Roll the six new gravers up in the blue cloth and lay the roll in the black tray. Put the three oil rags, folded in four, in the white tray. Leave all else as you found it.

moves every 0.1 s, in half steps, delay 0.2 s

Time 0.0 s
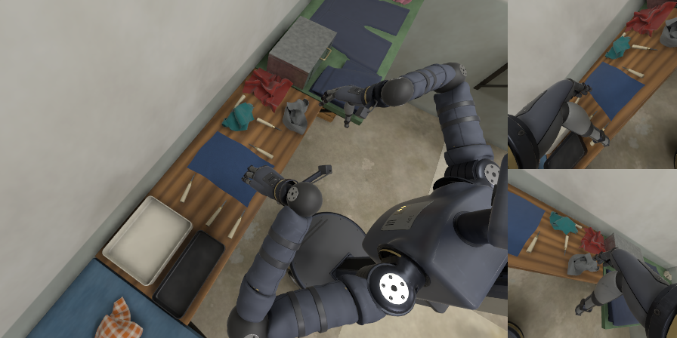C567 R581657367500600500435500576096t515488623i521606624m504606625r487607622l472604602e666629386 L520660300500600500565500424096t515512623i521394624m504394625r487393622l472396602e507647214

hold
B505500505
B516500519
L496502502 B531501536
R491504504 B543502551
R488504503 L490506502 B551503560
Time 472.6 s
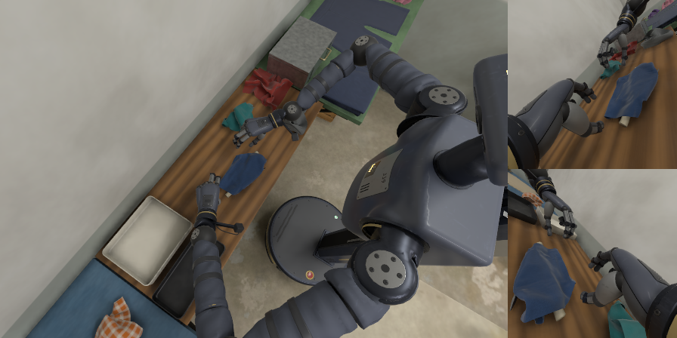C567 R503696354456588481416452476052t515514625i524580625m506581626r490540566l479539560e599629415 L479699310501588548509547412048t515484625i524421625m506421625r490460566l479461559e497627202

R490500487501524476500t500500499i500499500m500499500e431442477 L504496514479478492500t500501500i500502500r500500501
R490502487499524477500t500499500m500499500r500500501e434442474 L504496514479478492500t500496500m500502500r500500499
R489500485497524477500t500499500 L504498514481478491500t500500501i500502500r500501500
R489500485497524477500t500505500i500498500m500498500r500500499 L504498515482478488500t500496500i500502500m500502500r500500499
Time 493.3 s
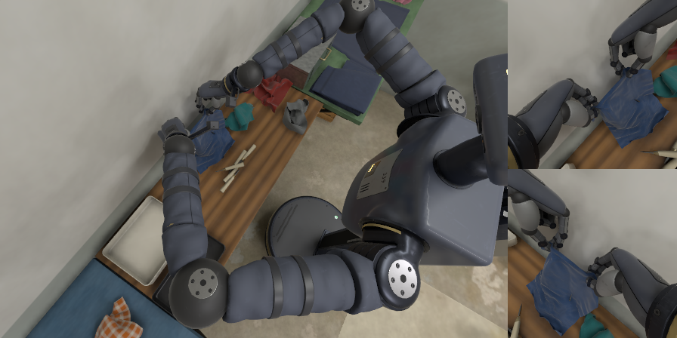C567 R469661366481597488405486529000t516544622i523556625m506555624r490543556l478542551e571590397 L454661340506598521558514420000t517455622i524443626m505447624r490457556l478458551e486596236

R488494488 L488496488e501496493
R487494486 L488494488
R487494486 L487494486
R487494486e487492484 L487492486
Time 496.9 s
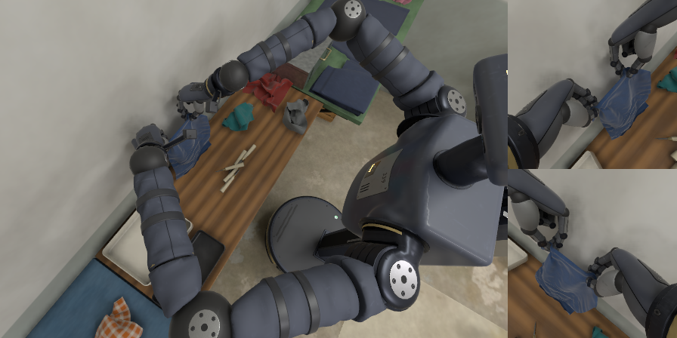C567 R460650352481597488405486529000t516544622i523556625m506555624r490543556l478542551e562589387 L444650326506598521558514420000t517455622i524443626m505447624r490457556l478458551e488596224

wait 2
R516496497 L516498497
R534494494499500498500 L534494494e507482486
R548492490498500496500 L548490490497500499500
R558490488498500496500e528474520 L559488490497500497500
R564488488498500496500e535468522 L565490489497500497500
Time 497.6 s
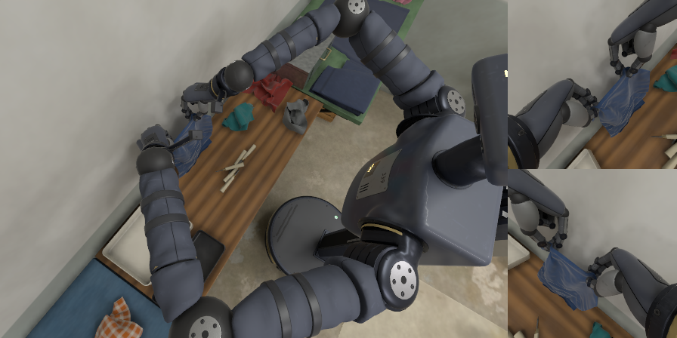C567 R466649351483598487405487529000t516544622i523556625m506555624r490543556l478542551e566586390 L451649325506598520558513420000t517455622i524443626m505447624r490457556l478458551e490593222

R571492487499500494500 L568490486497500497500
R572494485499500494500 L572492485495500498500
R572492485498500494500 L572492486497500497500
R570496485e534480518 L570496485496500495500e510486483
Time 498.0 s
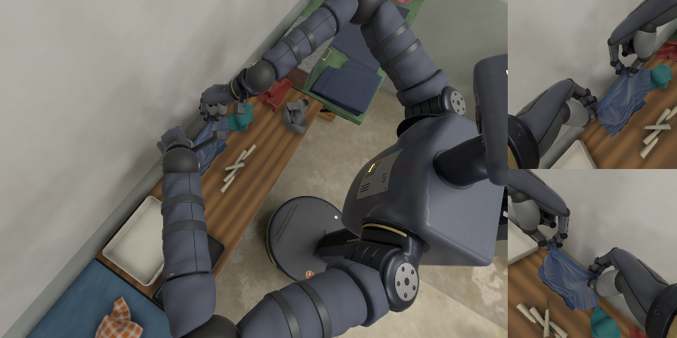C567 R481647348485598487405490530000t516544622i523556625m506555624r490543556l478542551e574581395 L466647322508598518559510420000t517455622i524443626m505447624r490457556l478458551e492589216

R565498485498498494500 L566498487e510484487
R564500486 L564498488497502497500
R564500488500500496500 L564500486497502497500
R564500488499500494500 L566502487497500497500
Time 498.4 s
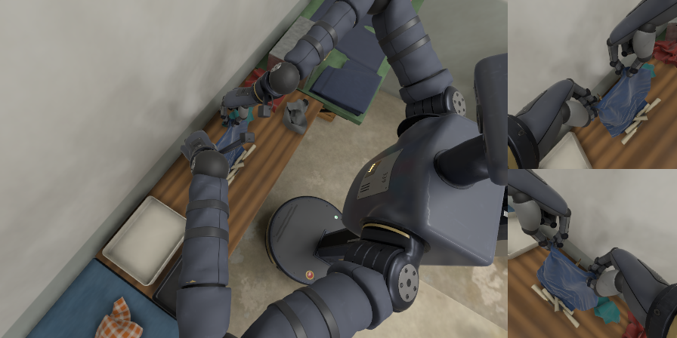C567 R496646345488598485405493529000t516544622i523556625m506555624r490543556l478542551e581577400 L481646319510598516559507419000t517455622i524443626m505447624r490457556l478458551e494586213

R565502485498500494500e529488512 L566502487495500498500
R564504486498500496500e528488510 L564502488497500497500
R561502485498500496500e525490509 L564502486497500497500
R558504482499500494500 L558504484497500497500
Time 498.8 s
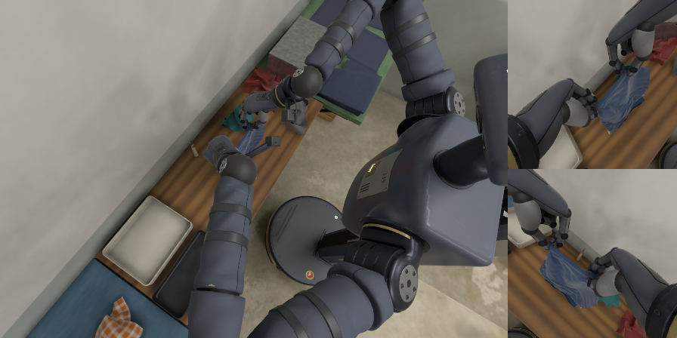C567 R511646342491598485405496529000t516544622i523556625m506555624r490543556l478542551e588575402 L496646317512598513559504419000t517455622i524443626m505447624r490457556l478458551e496585211

R553506482499500494500 L553504482497502497500e506490498
R547510478 L547510478497502497500
R544516475498500496500 L544518477497500497500
R539534475498500494500 L540534476494500496500
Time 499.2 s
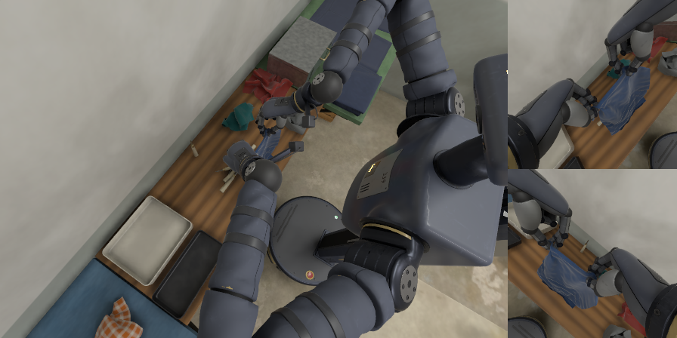C567 R523648338494599484405499530000t516544622i523556625m506555624r490543556l478542551e591574403 L508648312513598511558501419000t517455622i524443626m505447624r490457556l478458551e497584210

R535550476498498494500e474518496 L536550478494500496500
R526558485e472522497 L526558485
R514560492499500498500 L514560492
R506560498 L505560496
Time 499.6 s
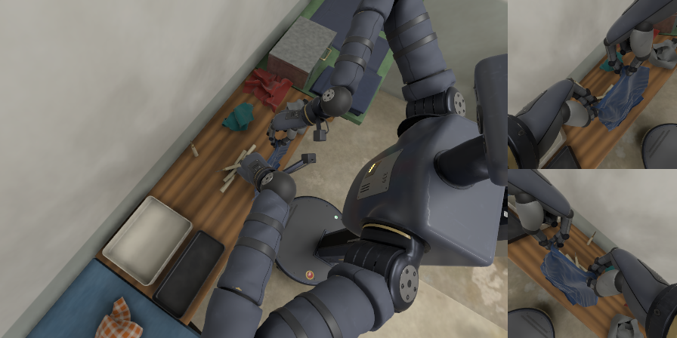C567 R531657333497598483404502529000t516544622i523556625m506555624r490543556l478542551e586577403 L516658308516598508559497419000t517455622i524443626m505447624r490457556l478458551e495588211

R500560500 L502560499e486532517
R500562500 L500562500e486534519
R501564502 L500564500e486538519
R500564500 L500564500e487544516
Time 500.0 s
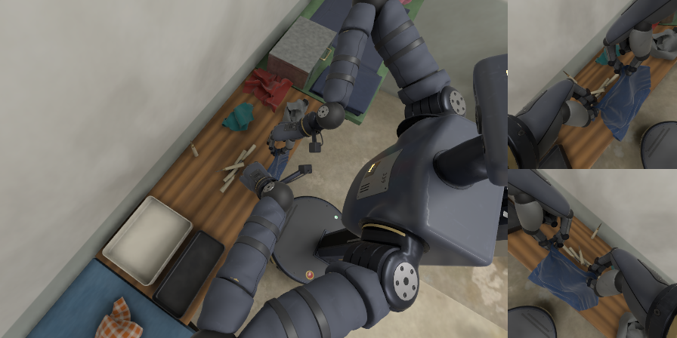C567 R532671333498598482404503529000t516544622i523556625m506555624r490543556l478542551e580588403 L516671307516598508559497419000t517455622i524443626m505447624r490457556l478458551e491595214

R500564500 L500562500
R496562502 L498560501
R493558505501500502500e485546496 L493560503503500501500
R487556510502500506500e489548496 L484558509506500504500
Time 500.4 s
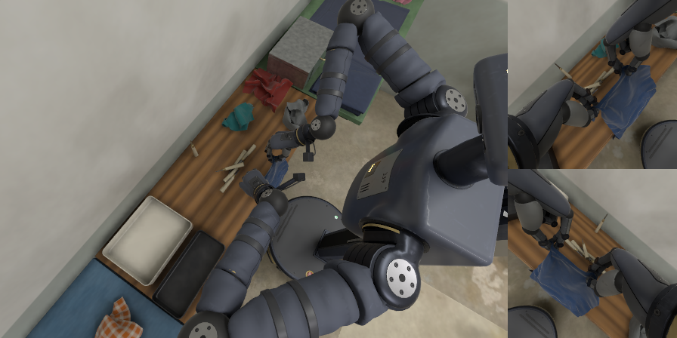C567 R531686333498598482404503529000t516544622i523556625m506555624r490543556l478542551e575600403 L516685307516598508559497419000t517455622i524443626m505447624r490457556l478458551e489605217

R480556513504500509500e493552499 L477556512507500506500
R473556518504500509500e500556504 L472554516509500505500
R467552520501500508500 L469552520509500505500
R465550524e512552508 L464550522503500503500e498528520
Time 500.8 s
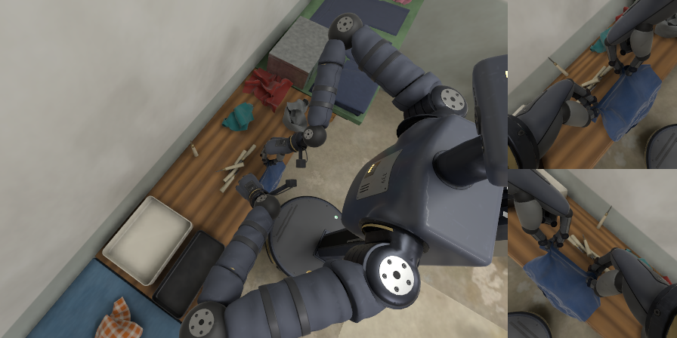C567 R526698336492599485404497529000t516544622i523556625m506555624r490543556l478542551e574611403 L511698310513598512558503419000t517455622i524443626m505447624r490457556l478458551e488616219

R461546525e507538501 L459546526500500500500e493514529
R460540528499500498500 L459540526497500499500e494510531
R463532525498500496500 L464532522497500497500e494506533
R479516511 L478516514
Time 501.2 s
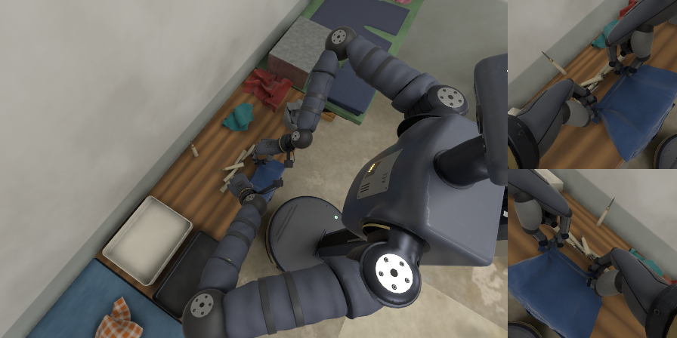C567 R518709341492598484404497529000t516544622i523556625m506555624r490543556l478542551e575619404 L503709316512598513558503419000t517455622i524443626m505448624r490457556l478458551e487620225

R494504502
hold
hold
hold
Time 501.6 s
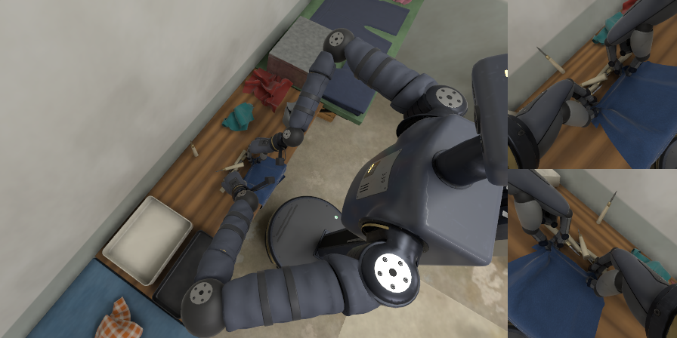C567 R515711343493598484404498529000t516544622i523556625m506555624r490543556l478542551e574619403 L500711317513598512558502419000t517455622i524443626m505448624r490457556l478458551e487620227

hold
L500502500
hold
hold
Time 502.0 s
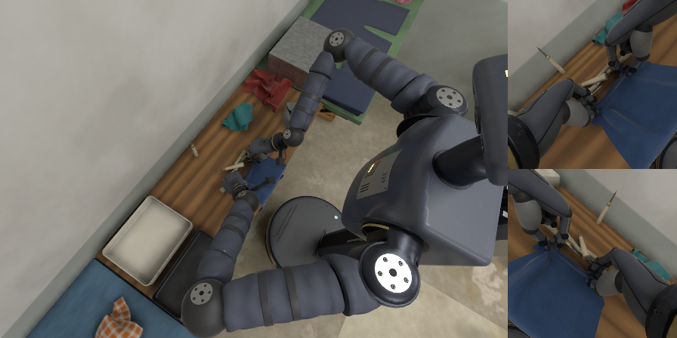C567 R515711343493598484404498529000t516544622i523556625m506555624r490543556l478542551e574619403 L500711317513598512558502419000t517455622i524443626m505448624r490457556l478458551e487621227

hold
hold
hold
hold
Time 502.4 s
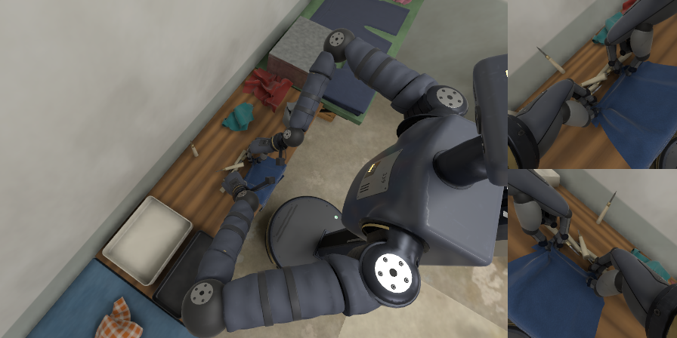C567 R515711343493598484404498529000t516544622i523556625m506555624r490543556l478542551e574619403 L500711317513598512558502419000t517455622i524443626m505448624r490457556l478458551e487621227

hold
hold
hold
R496500502 L496500502
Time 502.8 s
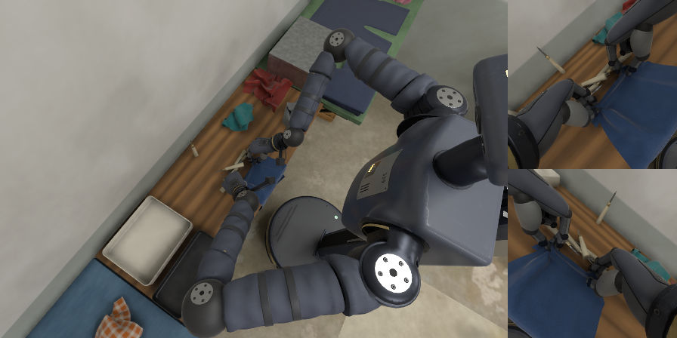C567 R515711343493598484404498529000t516544622i523556625m506555624r490543556l478542551e574619403 L500711317513598512558502419000t517455622i524443626m505448624r490457556l478458551e487621227

R492500506e505508502 L491500504
R486500508e508514503 L486500508
R485500511e508514503 L485500511
R483500512 L481500512
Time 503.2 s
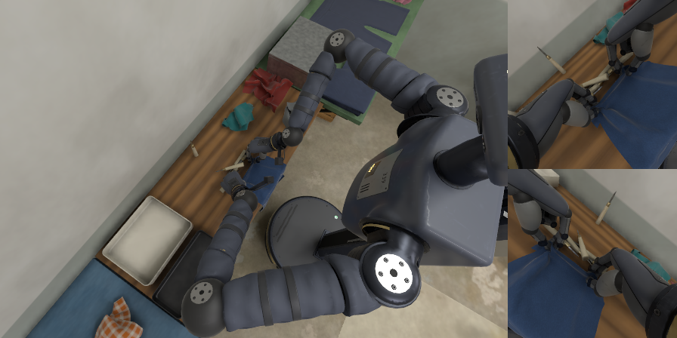C567 R513711344493598484404498529000t516544622i523556625m506555624r490543556l478542551e575621404 L498711318513598512558502419000t517455622i524443626m505448624r490457556l478458551e486620228

R480498513 L480500513
R478498514 L477500512t500488495i498511496m500506497
R476500515 L477502512t501487494
R476502515t500509497i499493498m500495498 L476502515t501486494i498512495m500507496
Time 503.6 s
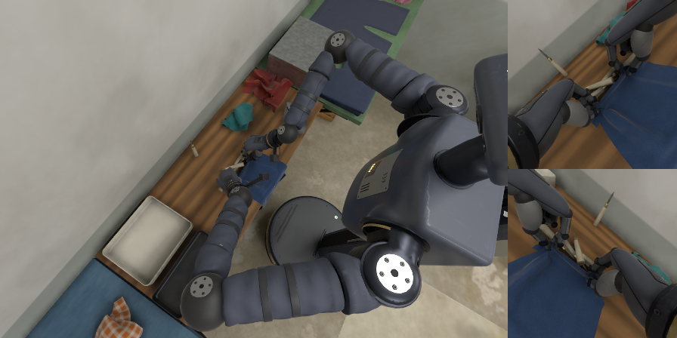C567 R509711347493598484404498529000t517544622i523556625m506555624r490543556l478542551e575621404 L494711321513598512558502419000t517455622i524443626m505448624r490457556l478458551e486619230

R475502517t500510497 L477502517
R475502517t501512495i499492497m500494497 L477500517t501484493i497513495m500508496
R476502515t501515493i498490496m499492496 L476500515
R478502514t501516493m499491496e488488492 L478500514
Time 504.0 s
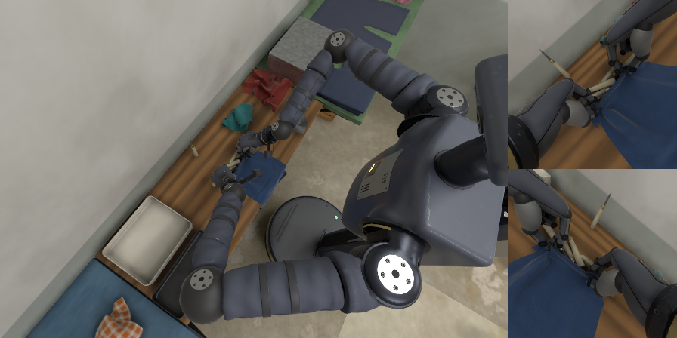C567 R504711350493598484404498529000t517544622i524556625m506555624r490543556l478542551e574620403 L489711324513598512558502419000t517455622i525444626m505448624r490457556l478458551e485617234

R479502511e488488492 L479500511
R483502512e493500494 L481502511
R485502511 L487502510t500491497i498509497m501504498
R489502509 L490502507498498501500t499496499i498507498m501501499
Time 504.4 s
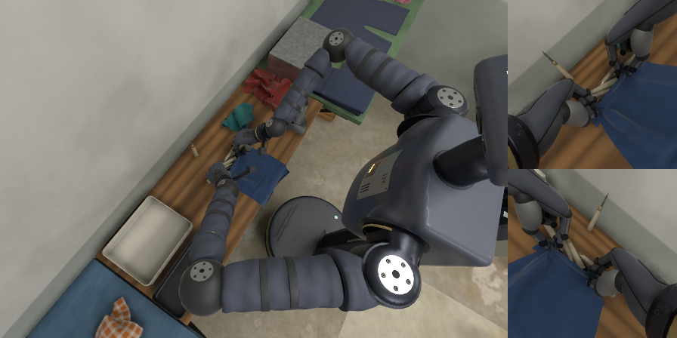C567 R499710352493598484404497529000t517544622i523556625m505554624r490543556l478542551e572619402 L484711327513598512558502419000t517455622i524444626m505448624r490457556l478458551e485616237

R493502505 L492502506m501502499
R494502502 L494500502500500500500
L498500501t499495498
hold
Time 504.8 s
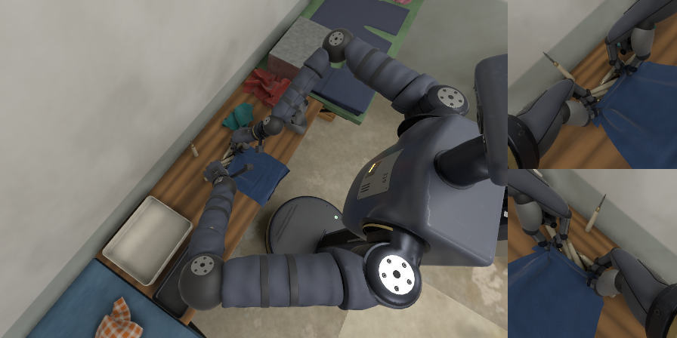C567 R497711354493598484404497529000t517544622i523556625m505554624r490543556l478542551e572619402 L482711328513599512559502419000t517456623i524444626m506448624r490457556l478458551e485616238

hold
hold
hold
hold
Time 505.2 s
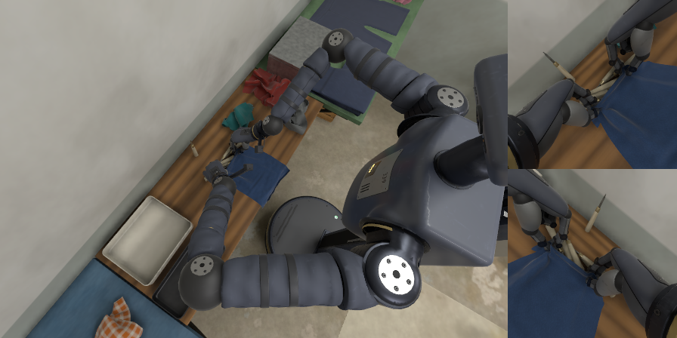C567 R497711354492598484404497529000t517544622i523556625m505554624r490543556l478542551e572619401 L482711328513598512559502419000t517456623i524444626m506448624r490457556l478458551e485616238

hold
hold
hold
hold
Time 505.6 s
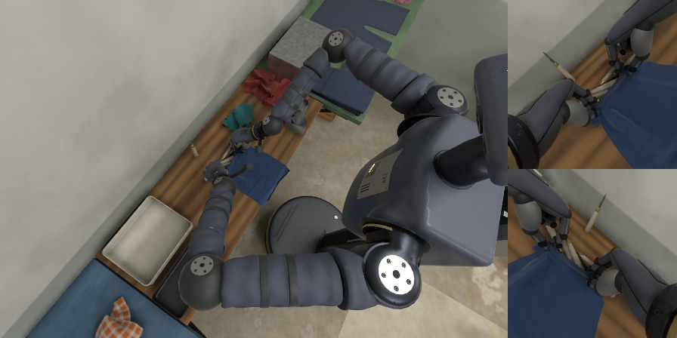C567 R497711354492598484404497529000t517544622i523556625m505554624r490543556l478542551e572619401 L482711328513598512559502419000t517456623i524444626m506448624r490457556l478458551e485616238

R496502506 L496502506
R492502512 L492502512
R489502520 L488500518
R486502523 L485500522t499493498i499508497m500503499
